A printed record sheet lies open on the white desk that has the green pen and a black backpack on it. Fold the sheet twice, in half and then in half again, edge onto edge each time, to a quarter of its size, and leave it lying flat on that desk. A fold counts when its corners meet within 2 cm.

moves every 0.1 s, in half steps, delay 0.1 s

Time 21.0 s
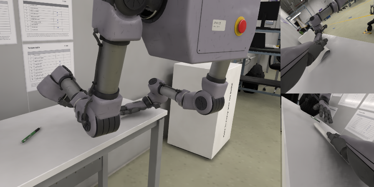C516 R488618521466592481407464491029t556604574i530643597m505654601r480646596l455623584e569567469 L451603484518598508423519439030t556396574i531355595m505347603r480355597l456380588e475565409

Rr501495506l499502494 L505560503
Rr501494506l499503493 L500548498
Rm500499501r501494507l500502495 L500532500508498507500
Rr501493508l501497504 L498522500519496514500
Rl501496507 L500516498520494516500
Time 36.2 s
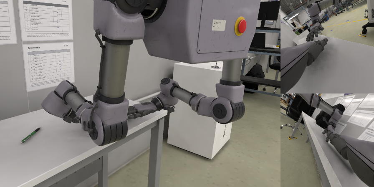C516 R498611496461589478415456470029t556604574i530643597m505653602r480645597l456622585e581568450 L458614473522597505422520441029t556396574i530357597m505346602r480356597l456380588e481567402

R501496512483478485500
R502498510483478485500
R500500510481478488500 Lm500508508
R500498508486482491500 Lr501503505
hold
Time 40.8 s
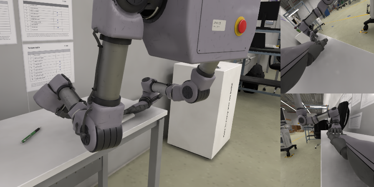C516 R502609501508568427417464457029t556604574i530643597m505653602r480645597l455625578e559562486 L450606467513599507425514436026t556396574i530357597m505354610r480356598l456379587e479567394

Rl500498503 L496464558507486513500m500495494
Rl501497504 L513490571
Rl501497505 L519526561500500502500l499498497
Rl501496506 L511550541
Rl501497504 L501554512
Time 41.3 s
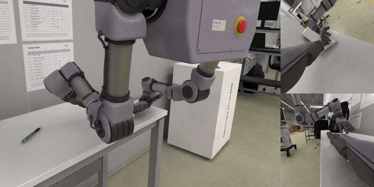C516 R502609502508569428418464457029t556604574i530643597m505653602r480645597l455624581e559562486 L450600483503599512431511429029t556396574i530357597m505347602r480355597l456379587e486566407

Rl501496505 L492542493
Rl501496505 L491534488
Rl501496506 L493530487
L496526491
L497522495
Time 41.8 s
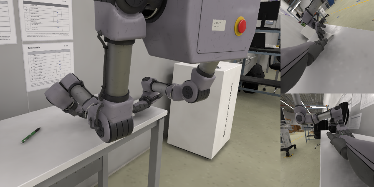C516 R502609502507569428418463457029t556604574i530643597m505653602r480645597l455624583e559562486 L449611483502599512431511429029t556396574i530357597m505347602r480355597l456379587e485566406

L497516497i500501501
Rl501497503
Rl501497503 L502506498i500503503m500504505
Rl501496504 Li500504504
R503500497l501495505 Lm500505506
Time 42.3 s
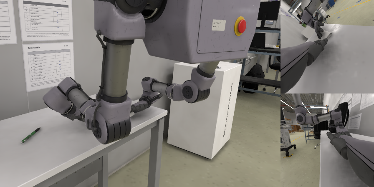C516 R502609502507569428418463457029t556604574i530643597m505653602r480645597l455623584e559562486 L448614483504599514431513429032t556396574i531355594m505344598r480355597l456379587e484567404

R503482497l501495506 Li499504505m500506507
R503468495501500496500l501495505
R503476493512508499500l500499502 Lm500507508
R501492487523516503500l499503497 Li499504505
R505502485529518504500l499503496 Lm500507508
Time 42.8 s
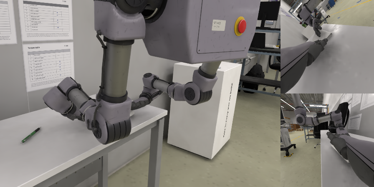C516 R502604501506572430416466457029t556604574i530643597m505653602r480645597l457618589e562563483 L448613483504599514431513429031t556396574i530356596m505345599r480355597l456379587e484567404

R505502485529518504500 Lm500507508
R505502485529520504500 Lm500507508
R505504485529520504500l500501499 Li499504504m500508509
R503504483531518503500
R503508485529518504500 Lm500508509
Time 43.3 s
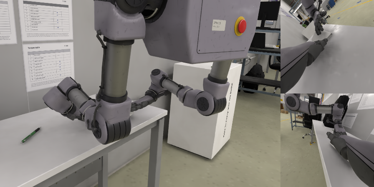C516 R503606498493588453410474465029t556604574i530643597m505653602r480645597l456622585e571568465 L448613483504599515431514429030t556396574i530357597m505345600r480355597l456379587e483567404

R503526487523514503500 Lm500508509
R502542491517510503500 Lm500509509
R501544496
R500534498 Lm500509509
R500518500
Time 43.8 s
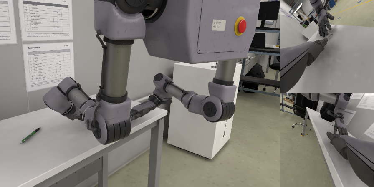C516 R503613496486595472407477471029t556604574i530643597m505653602r480645597l456622585e573568452 L448613483504599515431514429030t556396574i530357597m505346601r480355597l456379587e484567404

R502508498 Lm500509509
R502492498r500497503
R504476499499502496500r500497504l500499502 Lm500509510
R513464505499510496500 Li500502503
R525460511500520498500r500500501l500499501 Lm500510510
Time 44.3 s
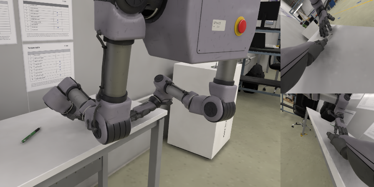C516 R503613497485595472407477471030t556604574i530643597m505654602r480644598l456623585e573568452 L448613483504599515431514429029t556396574i530357597m505346601r480355597l456379587e483567404

R534474517500530498500r500500499l500501499
R537496519500530500500l500501499
R528522515500522500500l500500499 Lm500510510
R518540508500514500500r500499500l500499501
R507542503r500499500
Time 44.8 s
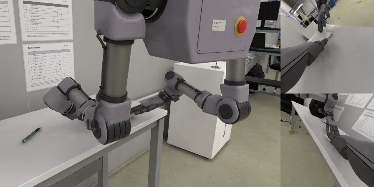C516 R510609501480595476403478492029t556604574i530643597m505653602r480642601l456623585e586567449 L448613483504599515431514429029t556396574i530357598m505346601r480355597l456379587e483567404

R504532499500502500500r500503495 Li500502502
R502520498r500503496
Rr500500499 Lm500510511
R502510498r500500499
Rr500500498
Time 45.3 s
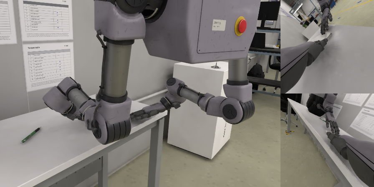C516 R511615502477595478403475495030t556604574i530643597m505655600r480645597l456623585e589567449 L448613483504599515431514429029t556396574i530357597m505346601r480355597l456379587e483567404

Rr500500498l500499501 Li500502502
R502504498m500498503r500500498 Lm500511510
R502484498m500497503r500500497 Li500502501
R504460501r500501495l500498501 L499506496
R514440509m500498502r500500498l500499501 L499486494i500501501
